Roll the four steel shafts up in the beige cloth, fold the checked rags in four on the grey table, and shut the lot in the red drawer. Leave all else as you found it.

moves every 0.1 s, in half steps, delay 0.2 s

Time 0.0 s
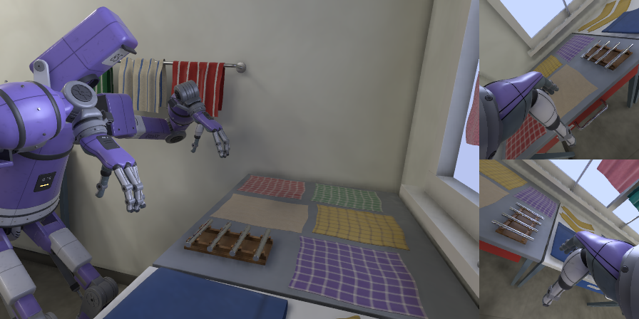C513 R444564407500600500590500455096t515488623i521606624m504606625r487607622e381532356 L481556509500600500411500545096t515512623i521394624m504394625r487393622e437548579

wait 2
B500501501
B501502502
B502503503
B502504503
B502505504
B502506505
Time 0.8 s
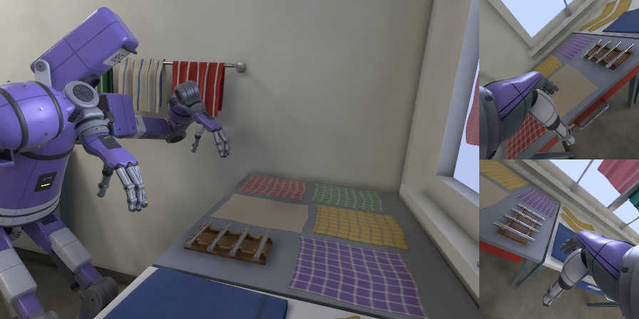C513 R446564408500600500590500456096t515488623i521606624m504606625r487607622e383532357 L482556510500600500410500544096t515512623i521394624m504394625r487393622e438548580

B503507506
B503507507
B504508507
B504508508
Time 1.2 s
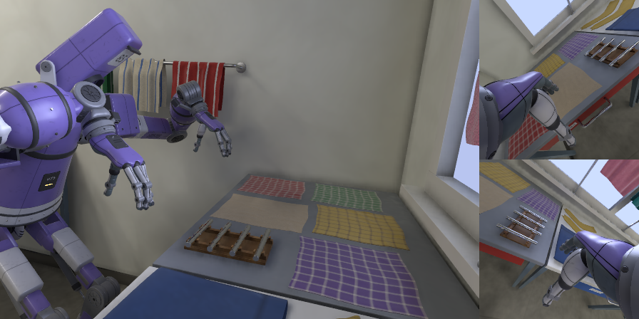C513 R449564411500600500590500457096t515488623i521606624m504606625r487607622e388532359 L484556514500600500410500543096t515512623i521394624m504394625r487393622e438548584

B504509508
B504510509
B504510509
B505510509
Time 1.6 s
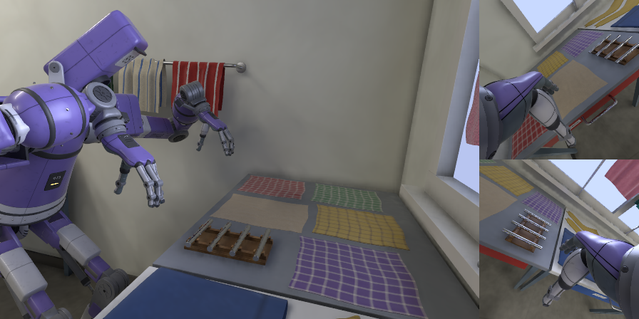C513 R453564416500600500591500459096t515488623i521606624m504606625r487607622e393532363 L486556519500600500409500541096t515512623i521394624m504394625r487393622e439548588

B505510509
B505510509
B504510509
B504510509
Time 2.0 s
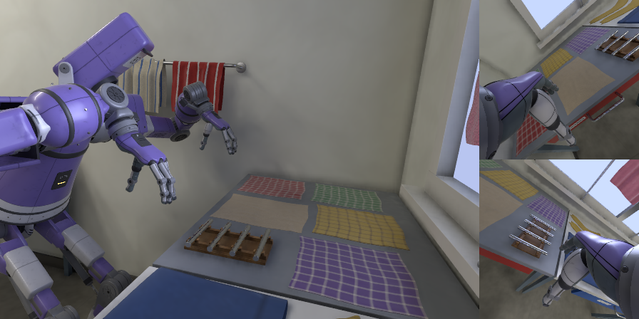C513 R459564421500600500592500462096t515488623i521606624m504606625r487607622e400532367 L489556526500600500408500538096t515512623i521394624m504394625r487393622e440548593

B504510509
B504510509
B504509509
B504508508
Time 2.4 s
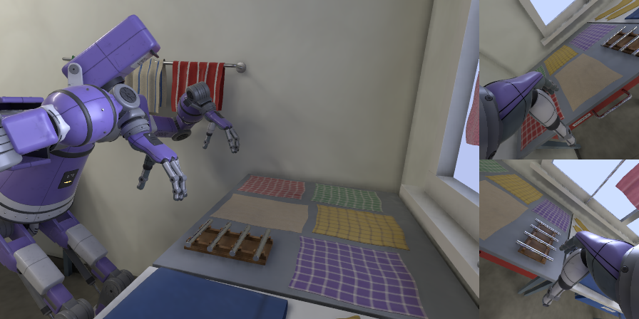C513 R464564427500600500593500464096t515488623i521606624m504606625r487607622e407532371 L491556532500600500407500536096t515512623i521394624m504394625r487393622e440548599

B504508507
B504508506
B503507506
B502505505
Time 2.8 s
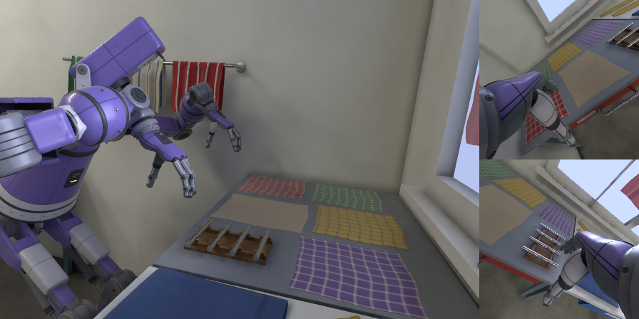C513 R468564432500600500594500466096t515488623i521606624m504606625r487607622e412532374 L492556538500600500406500534096t515512623i521394624m504394625r487393622e440548603

B502504504
B502504503
B501503503
hold
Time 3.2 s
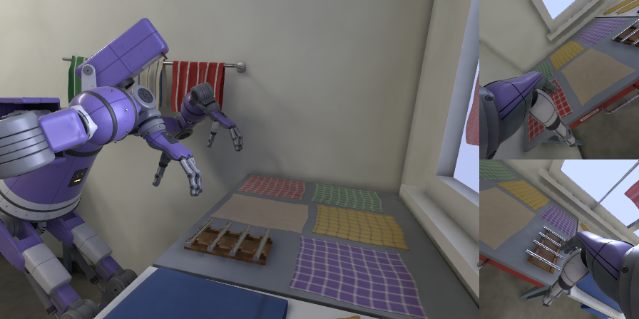C513 R470564435500600500595500468096t515488623i521606624m504606625r487607622e415532376 L493556541500600500405500533096t515512623i521394624m504394625r487393622e441548605

hold
B501501500
hold
B501502501
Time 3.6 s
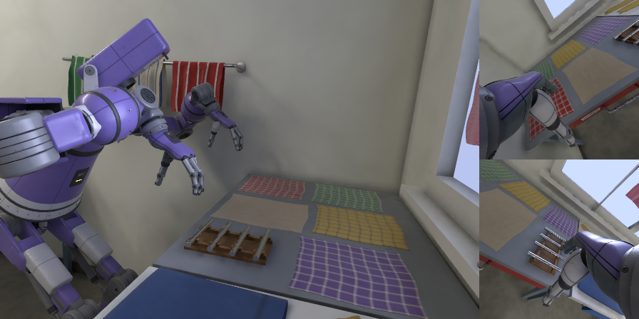C513 R471564436500600500595500468096t515488623i521606624m504606625r487607622e415532377 L494556542500600500405500532096t515512623i521394624m504394625r487393622e440548606

B501502502
B501503503
B501503503
B502504504
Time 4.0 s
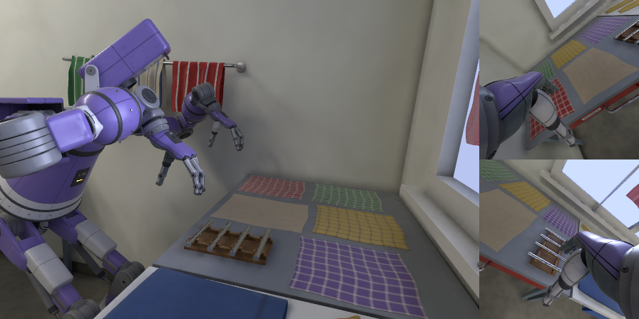C513 R472564437500600500595500468096t515488623i521606624m504606625r487607622e417532378 L494556543500600500405500532096t515512623i521394624m504394625r487393622e441548607

B502504504
B502504504
B502505504
B502505504
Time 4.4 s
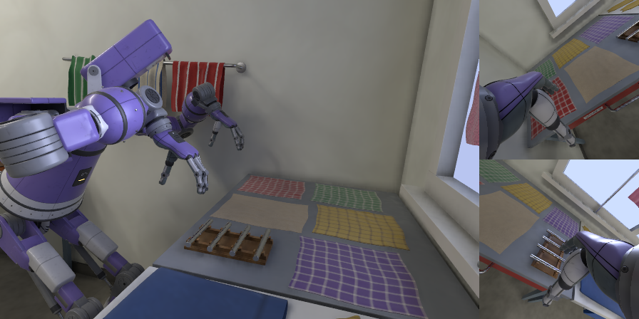C513 R474564439500600500595500469096t515488623i521606624m504606625r487607622e419532380 L495556546500600500405500531096t515512623i521394624m504394625r487393622e441548609

B502505505
B502505505
B503505505
B502505504
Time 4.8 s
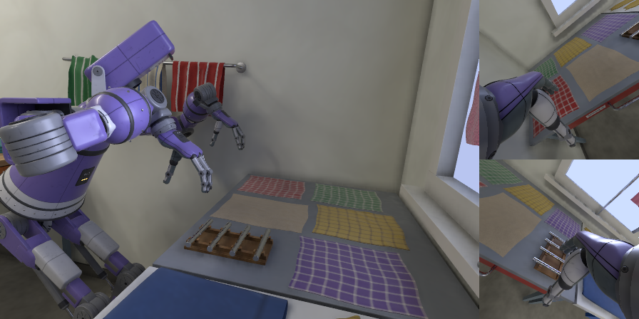C513 R476564442500600500596500471096t515488623i521606624m504606625r487607622e422532382 L496556549500600500404500530096t515512623i521394624m504394625r487393622e441548611

B502505504
B502504504
B502504504
B502503503
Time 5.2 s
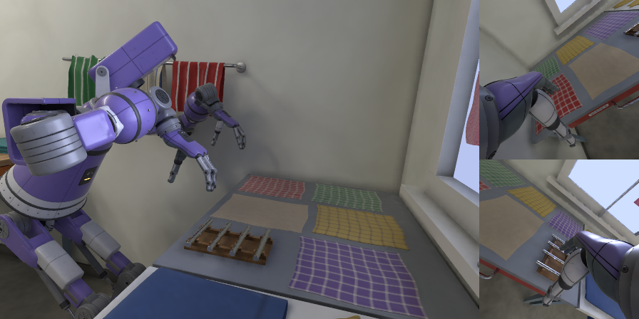C513 R478564445500600500596500472096t515488623i521606624m504606625r487607622e425532384 L497556552500600500404500528096t515512623i521394624m504394625r487393622e441548614

B501503502
B501503502
hold
B501501501
